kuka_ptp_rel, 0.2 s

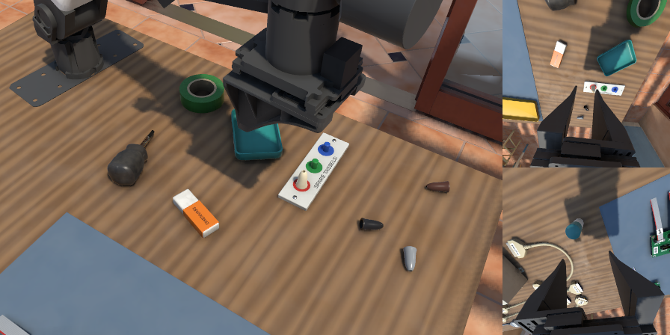R joints 1 28 70 85 91 4, 399 -296 121, -6 -2 -100, 5 100 -2, 75. L joints 0 25 76 79 90 4, 399 295 117, 1 0 -100, -7 100 0, 32. Camera 623 9 448, -40 52 -75, 76 64 3

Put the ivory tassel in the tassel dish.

L: PTP_REL {A1 -1.42, A2 4.67, A3 -6.08, A4 0.93, A5 0.00, A6 -1.36}
